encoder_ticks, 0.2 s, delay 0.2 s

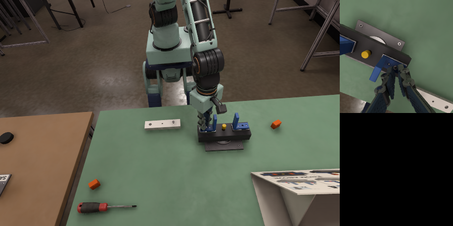R joints -19 32 -3 105 2 43 -25, 494 139 103, 0 0 -100, 65 -76 0, 9. Torso joints 405. Base. Camera 925 68 705, -63 -8 -77, 0 99 -10
1835,2414,2019,3243,2069,2534,1758,9,405,0,0,2048

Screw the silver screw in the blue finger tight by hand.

1877,2414,2071,3240,2029,2536,1593,24,404,0,0,2048
